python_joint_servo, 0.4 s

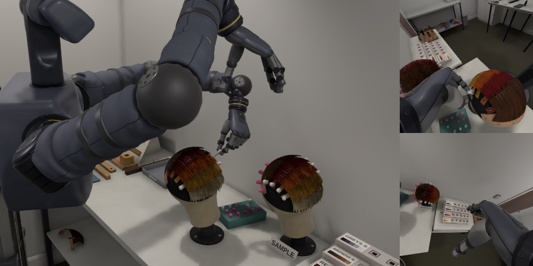R joints 130 40 -84 100 94 -97 61, 487 -148 618, 0 0 -100, 100 0 0, 96, tips 15 -12 123, 21 106 124, 4 106 125, -13 107 122, -28 104 102. L joints 92 41 -94 71 128 -85 -39, 529 195 318, -47 5 -88, -21 96 17, 0, tips 15 -37 124, 16 -58 125, 6 -45 62, -10 -42 56, -22 -42 51. Torso joints 756. Base. Camera 189 -1001 849, 20 91 -36, 98 -21 3
right.servo_j([2.273, 0.693, -1.471, 1.742, 1.638, -1.699, 1.056])
right.gripper.move(0.096)
right.move_thumb(0.015, -0.012, 0.123)
right.move_index(0.021, 0.106, 0.124)
right.move_middle(0.004, 0.106, 0.125)
right.move_ring(-0.013, 0.107, 0.122)
right.move_little(-0.028, 0.104, 0.102)
left.servo_j([1.603, 0.716, -1.640, 1.241, 2.238, -1.484, -0.681])
left.gripper.move(0.000)
left.move_thumb(0.015, -0.037, 0.124)
left.move_index(0.016, -0.058, 0.125)
left.move_middle(0.006, -0.045, 0.062)
left.move_ring(-0.010, -0.042, 0.056)
left.move_little(-0.022, -0.042, 0.051)
torso.move(0.756)
base.move(0.000, 0.000, 0.000)

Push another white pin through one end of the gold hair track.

left.servo_j([1.600, 0.722, -1.639, 1.251, 2.236, -1.480, -0.679])
left.move_thumb(0.016, -0.050, 0.119)
left.move_index(0.018, -0.045, 0.120)
